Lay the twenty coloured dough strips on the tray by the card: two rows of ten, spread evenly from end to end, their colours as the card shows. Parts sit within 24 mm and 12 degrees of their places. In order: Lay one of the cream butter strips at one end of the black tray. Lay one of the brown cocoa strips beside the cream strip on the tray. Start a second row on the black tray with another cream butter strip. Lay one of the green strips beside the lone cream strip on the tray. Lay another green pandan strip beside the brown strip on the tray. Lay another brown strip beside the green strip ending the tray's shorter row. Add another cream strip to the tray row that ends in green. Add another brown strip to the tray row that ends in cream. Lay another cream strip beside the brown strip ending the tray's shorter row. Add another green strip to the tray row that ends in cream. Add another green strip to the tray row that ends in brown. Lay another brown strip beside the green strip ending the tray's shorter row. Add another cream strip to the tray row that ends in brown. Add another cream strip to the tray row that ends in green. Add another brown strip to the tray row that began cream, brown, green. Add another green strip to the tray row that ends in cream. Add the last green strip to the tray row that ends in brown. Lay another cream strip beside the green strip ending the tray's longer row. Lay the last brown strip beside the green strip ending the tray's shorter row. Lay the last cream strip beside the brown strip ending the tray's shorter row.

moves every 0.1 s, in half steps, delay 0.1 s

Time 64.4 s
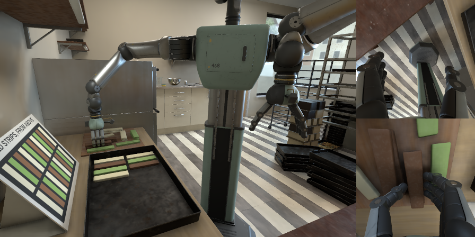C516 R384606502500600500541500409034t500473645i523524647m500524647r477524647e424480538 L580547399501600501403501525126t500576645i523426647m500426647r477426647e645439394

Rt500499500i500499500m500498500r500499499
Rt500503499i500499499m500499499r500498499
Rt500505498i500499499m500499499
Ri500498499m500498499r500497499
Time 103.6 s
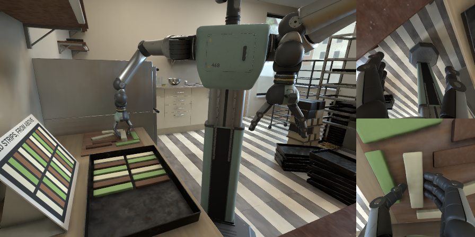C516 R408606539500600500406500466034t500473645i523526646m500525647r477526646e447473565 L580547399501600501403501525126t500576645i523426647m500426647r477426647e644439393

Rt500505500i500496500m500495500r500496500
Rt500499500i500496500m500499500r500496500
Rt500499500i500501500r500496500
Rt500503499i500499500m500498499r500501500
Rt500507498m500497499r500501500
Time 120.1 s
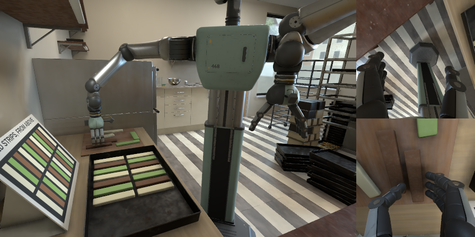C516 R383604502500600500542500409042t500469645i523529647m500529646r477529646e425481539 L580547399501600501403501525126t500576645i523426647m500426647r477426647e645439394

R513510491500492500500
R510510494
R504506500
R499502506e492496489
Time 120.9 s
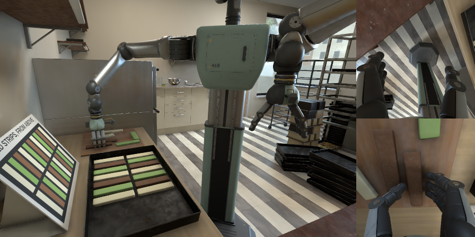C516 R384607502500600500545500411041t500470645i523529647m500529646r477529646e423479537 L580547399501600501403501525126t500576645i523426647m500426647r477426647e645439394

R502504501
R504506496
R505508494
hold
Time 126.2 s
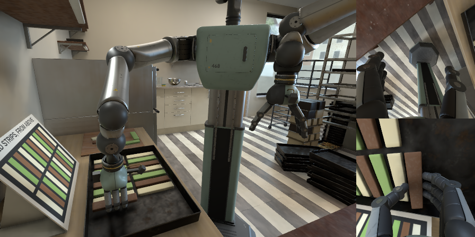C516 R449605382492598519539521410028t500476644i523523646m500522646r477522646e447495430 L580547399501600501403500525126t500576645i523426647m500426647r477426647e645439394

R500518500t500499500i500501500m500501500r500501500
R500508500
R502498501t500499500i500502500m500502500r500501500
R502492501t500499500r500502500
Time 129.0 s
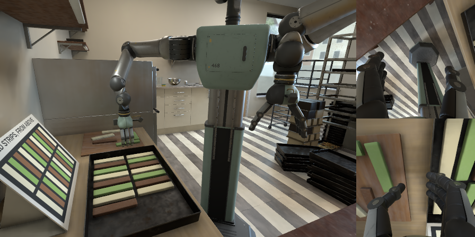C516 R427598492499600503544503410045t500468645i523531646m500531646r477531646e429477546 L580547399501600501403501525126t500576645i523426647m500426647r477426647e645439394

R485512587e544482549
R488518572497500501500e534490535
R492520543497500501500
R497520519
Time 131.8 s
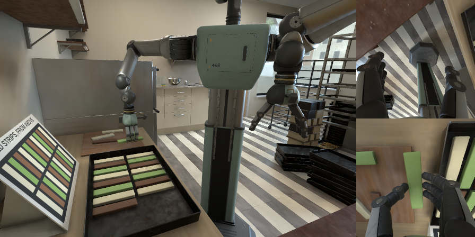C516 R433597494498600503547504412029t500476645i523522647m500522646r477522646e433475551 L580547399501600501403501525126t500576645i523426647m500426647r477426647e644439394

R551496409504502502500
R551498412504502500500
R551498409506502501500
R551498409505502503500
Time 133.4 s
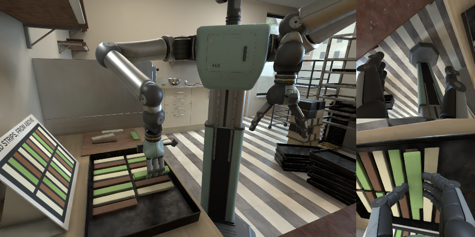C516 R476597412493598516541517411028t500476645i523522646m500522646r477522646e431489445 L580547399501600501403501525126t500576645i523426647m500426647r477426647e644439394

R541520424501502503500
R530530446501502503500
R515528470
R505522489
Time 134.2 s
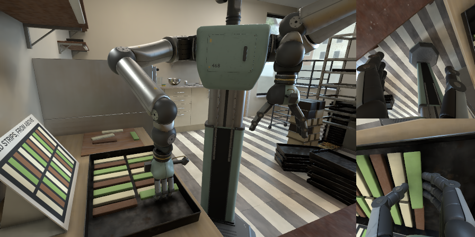C516 R484605396492598518539520410028t500476645i523522646m500522646r477522646e448495429 L580547399501600501403500525126t500576645i523426647m500426647r477426647e645439394

R502500501502500501500m500499500r500499500
R502510501t500501500i500499500
R502520501502500501500t500499500i500501500m500501500r500501500
R499518502
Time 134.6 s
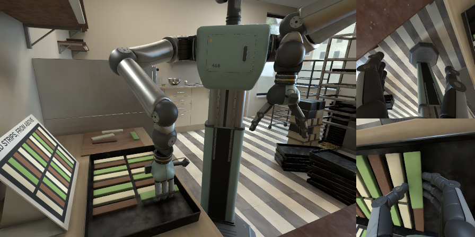C516 R484607396492598519539521410029t500476645i523522647m500522646r477522646e449496428 L580547399501600501403500525126t500576645i523426647m500426647r477426647e645439394

R500508500t500499500i500501500m500501500r500501500
R501500498t500498500i500502500m500502500r500502500
R503492499500502500500t500497500i500504500m500504500r500504500
R501478503499504502500t500493500i500509500m500507500r500507500
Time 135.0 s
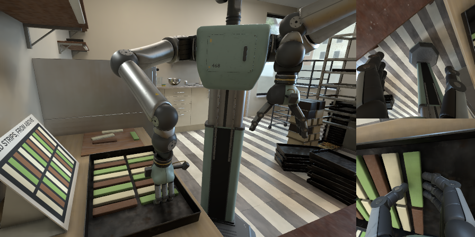C516 R484609396492598520539521410031t500474645i523523647m500523646r477524646e450497428 L580547399501600501403500525126t500576645i523426647m500426647r477426647e645439394

R497466510497508501500
R486452536497516501500i500505500m500505500r500505500e464460518
R476446564497524501500e443448536
R467458587497528501500e430462559
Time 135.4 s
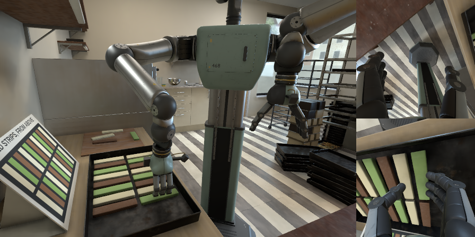C516 R482600400492598519530520407044t500468645i523531647m500530646r477530646e446492430 L580547399501600501403500525126t500576645i523426647m500426647r477426647e645439394

R463474600497528501500t500499500
R461488604497530501500
R462494602497530501500
R463498600497528501500
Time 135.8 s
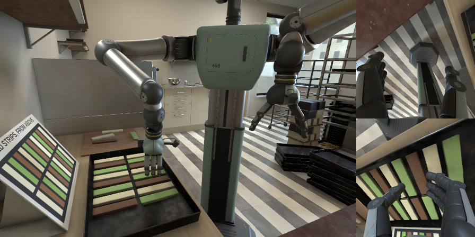C516 R473596424496598517506517402045t500468645i523531647m500531646r477531646e427487451 L580547399501600501403500525126t500576645i523426647m500426647r477426647e645439394

R462498602496528503500
R463498604496530503500
R465498601497530501500
R464498603497530501500
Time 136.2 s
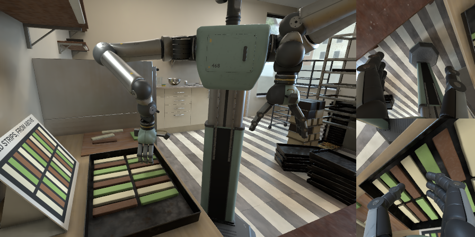C516 R464596446498599515484514402046t500468645i523531647m500531646r477531646e416487475 L580547399501600501403500525126t500576645i523426647m500426647r477426647e645439394

R462498602496528503500
R463498600496528503500
R464498603497530501500
R465498601497530501500
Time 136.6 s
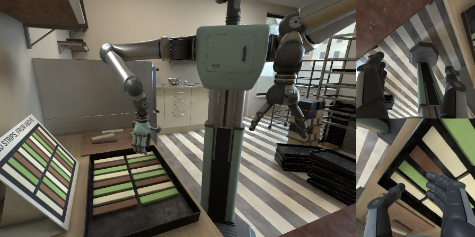C516 R456596466500599512465511407046t500468645i523531647m500531646r477531646e414486498 L580547399501600501403500525126t500576645i523426647m500426647r477426647e645439394

R463498600495528502500
R463498600495528502500e548468648
R465498601496530503500e562468639 Le500498500
R464498598496530503500e571468626
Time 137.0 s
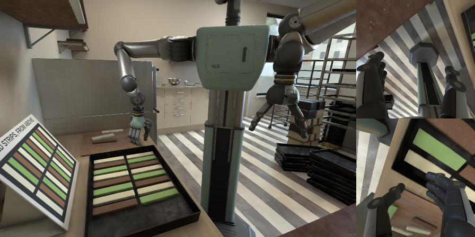C516 R448596488501600509445508417046t500468645i523531647m500531646r477531646e421479532 L580547399501600501403501525126t500576645i523426647m500426647r477426647e645439394

R463498600495530502500e578462611
R463500600496528503500e580460594
R463498600496528503500e579466578
R462498602496530503500e581468570
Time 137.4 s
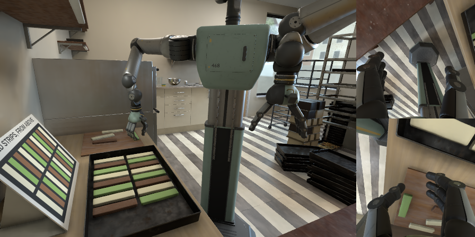C516 R439596510502600506428505431046t500468645i523531647m500531646r477531646e437471556 L580547399501600501403501525126t500576645i523426647m500426647r477426647e644439394

R462502602496530503500e561464544
R464506603496530503500e534454517
R463510600496528503500e513456500
R467520582496524503500e502478496
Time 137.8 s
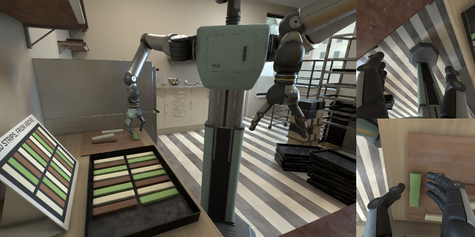C516 R430597535501600502413502451046t500468645i523531647m500531646r477531646e451460566 L580547399501600501403500525126t500576645i523426647m500426647r477426647e644438394

R476530564496520503500e498506499
R487530538497514501500e498520504
R497524514500508500500
R501512503
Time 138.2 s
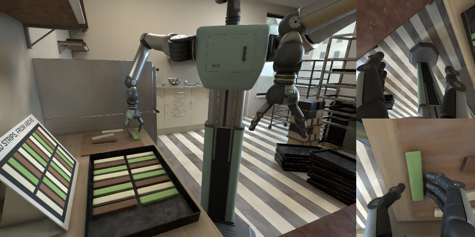C516 R426603544501600500408501460046t500468645i523531647m500531646r477531646e451462566 L580547399501600501403501525126t500576645i523426647m500426647r477426647e644439394

hold
R503498499499500502500
hold
hold
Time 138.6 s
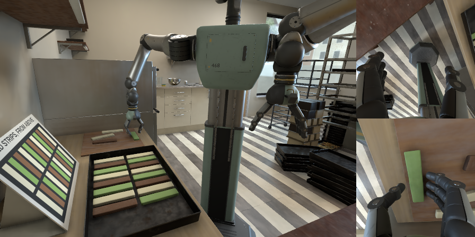C516 R426604544500600500408500461046t500468645i523531647m500531646r477531646e450464566 L580547399501600501403501525126t500576645i523426647m500426647r477426647e644438394

R502510501500496500500t500502500i500498500m500499500r500499500
R503522499500494500500t500505500i500495500m500495500r500496500
R503522499
R503514499t500505500i500495500r500496500
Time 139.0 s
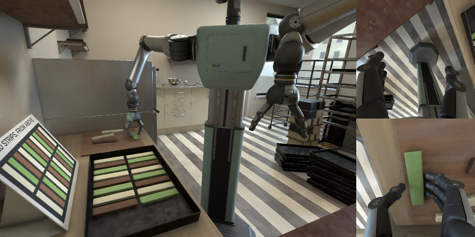C516 R426607543500600500409501459041t500470645i523528647m500529646r477529646e449466566 L580547399501600501403501525126t500576645i523426647m500426647r477426647e644438394

R504506500t500505500i500495500m500495500r500496500
Rt500505500i500495500r500496500
Rt500505500i500495500m500496500r500496500
Rt500500501i500495500m500495500r500496500
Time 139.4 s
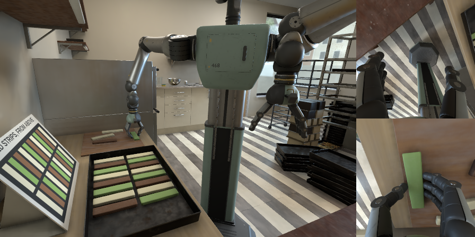C516 R426609543500600500409500459032t500474645i523523647m500524646r477525646e448467565 L580547399501600501403501525126t500576645i523426647m500426647r477426647e644438394

Rt500501500i500499500m500499500r500501500
Rt500505499i500498500r500499500
Rt500506498i500499499
R502496501500498500500t500507498i500498499m500498499r500498499
R501484498500496500500i500497499m500497499r500497499
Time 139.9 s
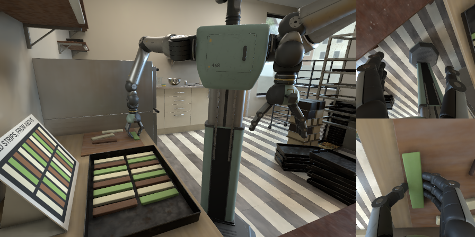C516 R426609543500600500409500459030t500475645i523522647m500523647r477524647e448467565 L580547399501600501403501525126t500576645i523426647m500426647r477426647e644438394

R502466492500494500500t500504499
R507452463500486500500t500504499
R514446433503478499500r500498500
R517460410504474500500
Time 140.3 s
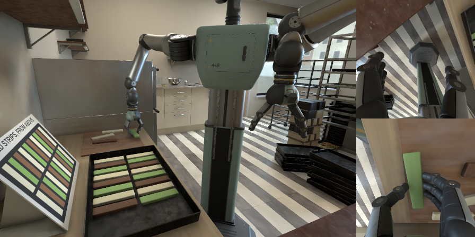C516 R426603540501600500412501453029t500476645i523522647m500523646r477524646e448462565 L580547399501600501403501525126t500576645i523426647m500426647r477426647e644438394

R518478397503474499500e459508466
R518488393504474497500e448526456
R518494395504474497500e440532445
R518498393503472499500e434538431
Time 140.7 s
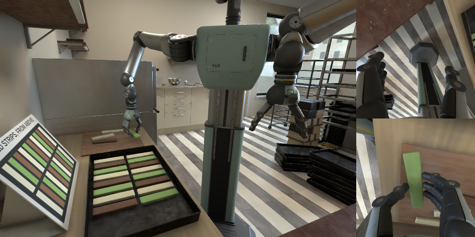C516 R430597515501600504424504435028t500477645i523522647m500522646r477523646e437464554 L580547399501600501403501525126t500576645i523426647m500426647r477426647e644439394

R519498391503472499500e435542425
R519498395505474498500e439546417
R518498393504474497500e441550408
R520500394503472499500e450546403
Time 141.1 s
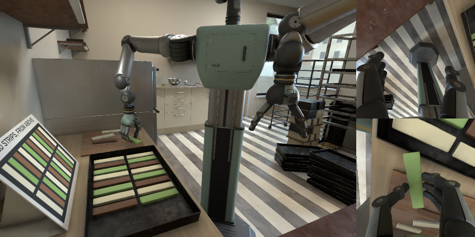C516 R434597491501600508439507421028t500477645i523521647m500522646r477523646e423473536 L580547399501600501403501525126t500576645i523426647m500426647r477426647e644438394

R519498391503472499500e455546394
R519498395504474500500
R518498393504474500500
R518500393503474499500
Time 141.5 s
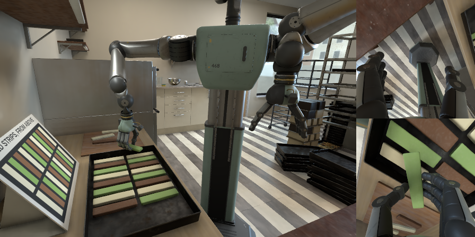C516 R438597470500600510454509411028t500477645i523521647m500522646r477523646e416481519 L580547399501600501403501525126t500576645i523426647m500426647r477426647e644439394

R519498391504472497500
R520498394504472497500e499522378
R519498391503472499500e507518380
R517498392502474501500e516516385
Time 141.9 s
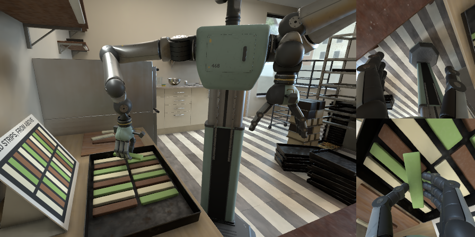C516 R442597447500599513474513404028t500477645i523521647m500522646r477523646e414488494 L580547399501600501403501525126t500576645i523426647m500426647r477426647e644438394

R520500394504474500500e524518387
R519498395504474500500e532514388
R520498394503472499500e540498386
R518498395503472499500e547490389
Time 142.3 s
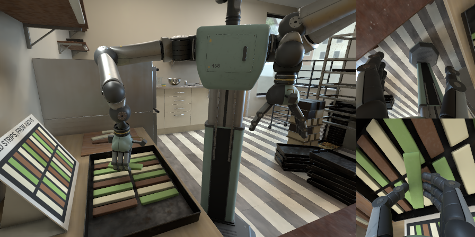C516 R445597423498599516493516401028t500477645i523521647m500522646r477523646e419491469 L580547399501600501403501525126t500576645i523426647m500426647r477426647e644438394

R518496393503474499500e557486388
R520498394503474499500e569482387
R517498392503474499500e579484397
R517502392503472499500e591498400
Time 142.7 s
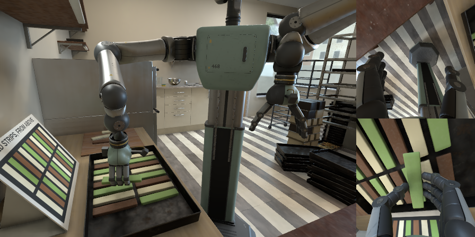C516 R450597396495598518516519403028t500477645i523521647m500522646r477523646e435487439 L580547399501600501403501525126t500576645i523426647m500426647r477426647e644438394

R516512398502474501500e599516411
R515522409500476500500e601532424
R511528429500480500500e601540439
R506528462500486500500e572540465
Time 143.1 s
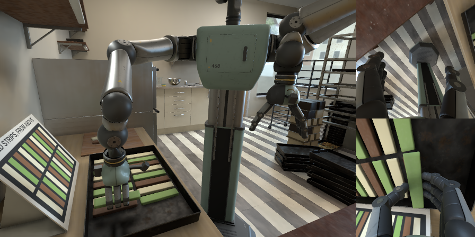C516 R453600376493598519533520408028t500477645i523521647m500522646r477523646e451490426 L580547399501600501403501525126t500576645i523426647m500426647r477426647e644438394

R503524486
R497512501499498502500
hold
R500498504
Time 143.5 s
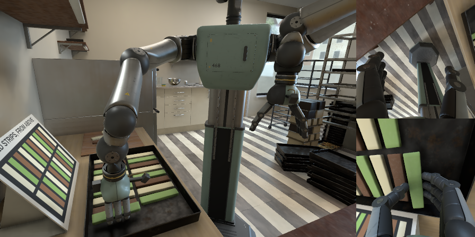C516 R454605371492598519539521410028t500477645i523521647m500522646r477523646e461496421 L580547399501600501403500525126t500576645i523426647m500426647r477426647e644438394

hold
R501500503
R501510503500504500500t500501500i500499500m500499500r500499500
R501520503500508500500t500499500i500501500m500501500r500501500
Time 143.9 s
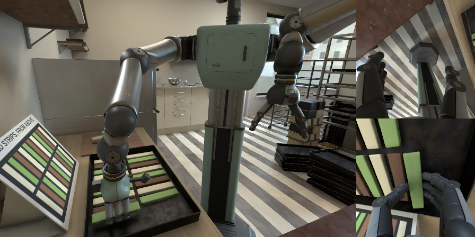C516 R454606371492598519539521410028t500477645i523521647m500522646r477523646e462497421 L580547399501600501403500525126t500576645i523426647m500426647r477426647e644438394

R501518503
R501508503t500499500i500501500m500502500r500502500
R502498501t500499500i500502500
R501492503t500497500i500504500m500504500r500504500
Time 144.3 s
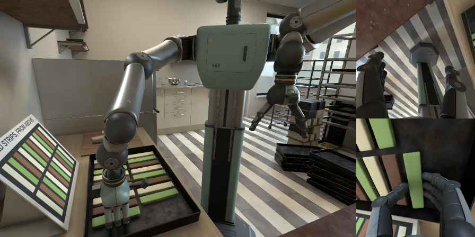C516 R454609370492598520536521409030t500476645i523522647m500523646r477524646e464500420 L580547399501600501403500525126t500576645i523426647m500426647r477426647e644438394

R500478504t500492500i500509500m500507500r500508500
R496466512r500506500
R486454536498498499500i500505500
R475448563496496498500r500501500
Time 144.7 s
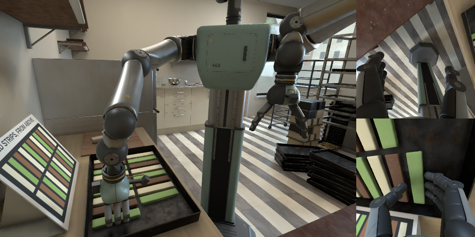C516 R454605371492598519536521409041t500470645i523529647m500529646r477530646e461497421 L580547399501600501403500525126t500576645i523426647m500426647r477426647e644438394

R465456583497496496500
R461474595497496496500
R459486598497496496500e419476580
R457494602499496497500e430482581
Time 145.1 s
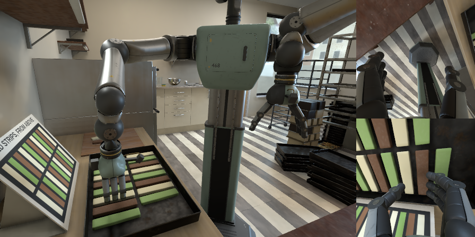C516 R445596390493598516539517410046t500468645i523531647m500531646r477531646e433486442 L580547399501600501403500525126t500576645i523426647m500426647r477426647e644438394

R458496600499496497500e440486584
R457498602497494496500
R457498597496494498500
R457500602498496499500
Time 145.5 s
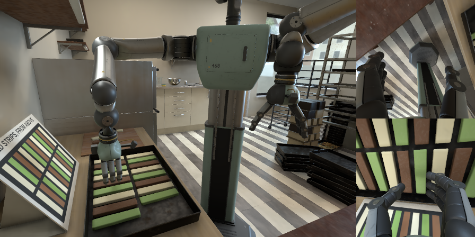C516 R436596408494599514543515411046t500467645i523531647m500531646r477531646e423483457 L580547399501600501403500525126t500576645i523426647m500426647r477426647e645438394

R457498602498496499500
R457498597497496496500
R457498599497496496500
R458498600498496499500
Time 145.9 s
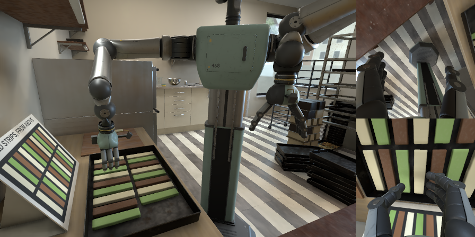C516 R426596430495599512546513412046t500467645i523531647m500531646r477531646e415482480 L580547399501600501403500525126t500576645i523426647m500426647r477426647e645438394

R459498598498494499500
R459498598496494498500
R457498597496496498500
R457498599498496499500
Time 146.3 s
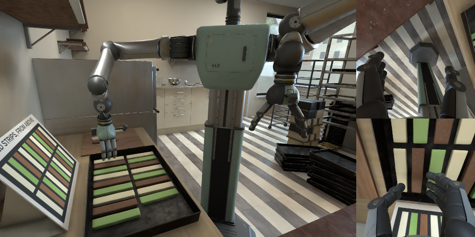C516 R415596454496600509550510414046t500467645i523531647m500531646r477531646e415482512 L580547399501600501403501525126t500576645i523426647m500426647r477426647e645438394

R457498597498496499500e526502599
R457498597496496498500e532504597
R457498597496494498500e535502590
R457498599498494499500e535498576
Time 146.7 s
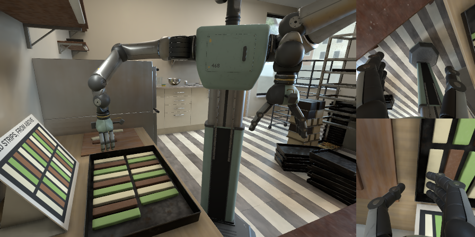C516 R406596473497600507552507415046t500467645i523531647m500531646r477531646e420482529 L580547399501600501403501525126t500576645i523426647m500426647r477426647e645438394

R457498597498496499500e535496567
R458496595498496499500e536494561
R457496599496496498500e535494554
R457498599496496498500e528490541
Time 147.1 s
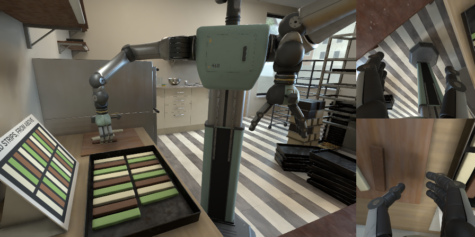C516 R396596495498600505556505417046t500467645i523531647m500531646r477531646e428482544 L580547399501600501403501525126t500576645i523426647m500426647r477426647e645438394

R456500601498494499500e526492533
R456500601497494501500
R456502596496496500500
R457510599498496499500
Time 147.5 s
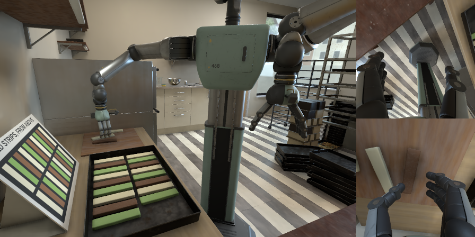C516 R386596516499600502559502419046t500467645i523531647m500531646r477531646e434480553 L580547399501600501403501525126t500576645i523426647m500426647r477426647e645439394

R464520585498496499500
R472528564498496499500
R485530539
R496526516
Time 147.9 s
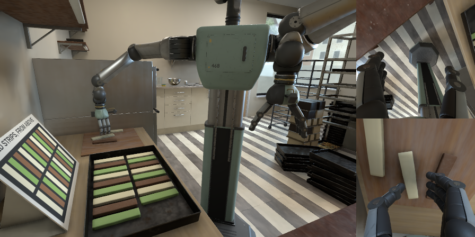C516 R377601535501600500561500421046t500467645i523531647m500531646r477531646e432481551 L580547399501600501403501525126t500576645i523426647m500426647r477426647e645439394

R502512505
R502502501
hold
hold
